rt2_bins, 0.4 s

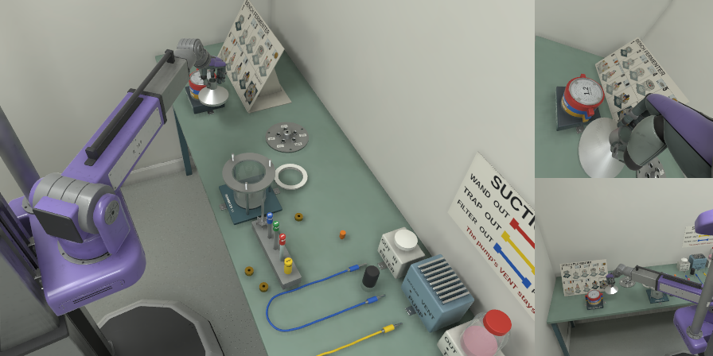R 579 544 1003, 0 0 -100, 82 57 0, 24, tips 15 26 122, 21 65 123, 3 66 123, -12 60 120, -27 61 108. Base. Camera 147 -759 2017, 30 59 -75, 89 -45 0

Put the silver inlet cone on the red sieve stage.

0 133 201 142 128 128 128 229 128 132 126 128 125 128 128 126 127 128 128 128 128 128 128 128 128 128
